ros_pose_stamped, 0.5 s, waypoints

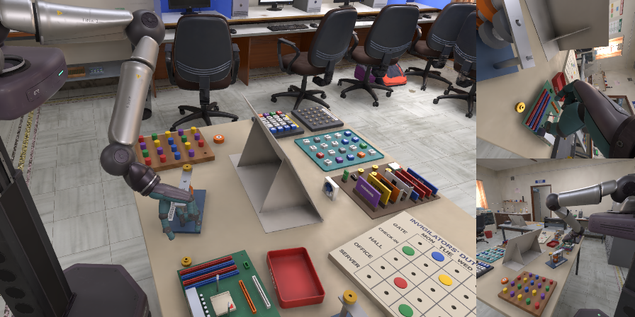R 487 -149 120, 23 -50 -84, 91 42 0, 32, tips 15 14 125, 15 80 125, 6 43 74, -10 40 66, -21 39 59. Camera 604 -729 749, 1 82 -57, 100 1 4
pose: {position: {x: 0.4869, y: -0.1489, z: 0.1201}, orientation: {x: 0.516, y: 0.807, z: -0.152, w: 0.242}}
gripper: {position: 0.0321}
thumb: {thumb_x: 0.0151, thumb_y: 0.0145, thumb_z: 0.1246}
index: {index_x: 0.0152, index_y: 0.0799, index_z: 0.1254}
middle: {middle_x: 0.0063, middle_y: 0.0434, middle_z: 0.0744}
ring: {ring_x: -0.0099, ring_y: 0.0401, ring_z: 0.0660}
little: {little_x: -0.0211, little_y: 0.0394, little_z: 0.0592}

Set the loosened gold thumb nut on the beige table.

pose: {position: {x: 0.4856, y: -0.1500, z: 0.0462}, orientation: {x: 0.463, y: 0.799, z: -0.191, w: 0.334}}
gripper: {position: 0.0300}
thumb: {thumb_x: 0.0151, thumb_y: 0.0158, thumb_z: 0.1246}
index: {index_x: 0.0152, index_y: 0.0778, index_z: 0.1253}
middle: {middle_x: 0.0063, middle_y: 0.0434, middle_z: 0.0745}
ring: {ring_x: -0.0099, ring_y: 0.0406, ring_z: 0.0663}
little: {little_x: -0.0208, little_y: 0.0394, little_z: 0.0593}
